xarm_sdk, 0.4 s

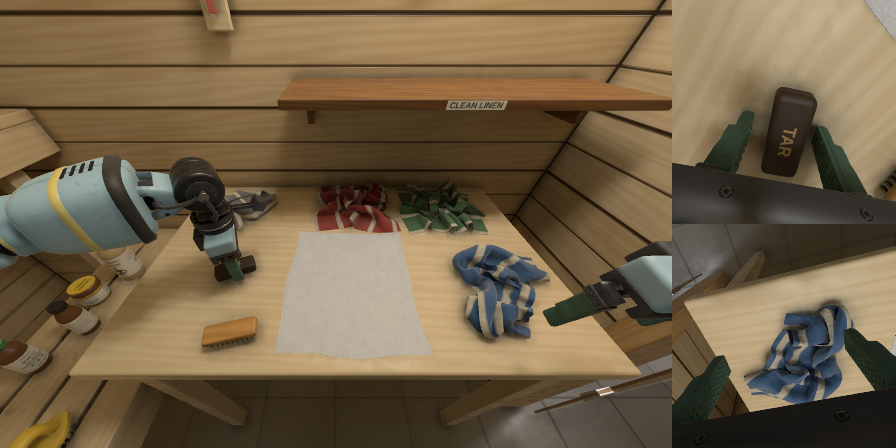R 364 -352 936, 18 -1 -98, 0 100 -1, 110. L 540 222 822, 1 -1 -100, -93 -38 -1, 57. Base. Head 0 42. Camera 226 0 1224, 74 0 -67, 0 -100 0
right.set_servo_cartesian([364.1, -351.6, 936.0, -179.7, 10.3, -179.8])
right.set_gripper_position(850)
left.set_servo_cartesian([539.9, 222.0, 822.0, -179.7, -0.5, -67.9])
left.set_gripper_position(440)
base.move(0.0, 0.0, 0.0)
head.move(-0.1, 42.0)

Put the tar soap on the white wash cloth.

left.set_servo_cartesian([539.9, 222.1, 822.2, -179.7, -0.5, -67.9])
left.set_gripper_position(382)
base.move(-0.3, -0.1, 0.0)
head.move(-0.2, 41.9)
